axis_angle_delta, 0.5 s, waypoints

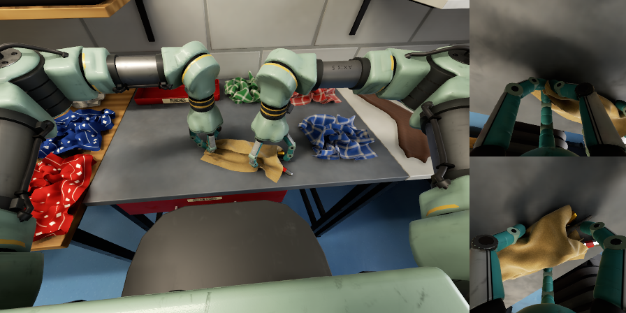R 427 -124 799, -1 -1 -100, -97 -24 1, 91, tips 0 -49 147, 54 34 146, -41 24 147. L 468 43 802, 0 1 -100, 77 -64 0, 1, tips 0 9 143, 8 -3 144, -5 -6 143. Base. Head -5 51. Camera 101 -7 1208, 62 -5 -78, -8 -100 0

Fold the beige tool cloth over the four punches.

right position: 0.0 -0.7 -0.2; rotation: 0.94 -0.27 0.21 0.5; gripper: 9.5; thumb: 0.0 -0.8 0.0; index: -0.5 -0.7 0.1; middle: -0.8 0.5 0.0
left position: 0.0 0.0 0.0; gripper: 2.2; thumb: 0.0 -2.1 -1.4; index: -2.8 1.4 -2.3; middle: 2.4 1.7 -2.2
base: 0.0 0.0 0.0
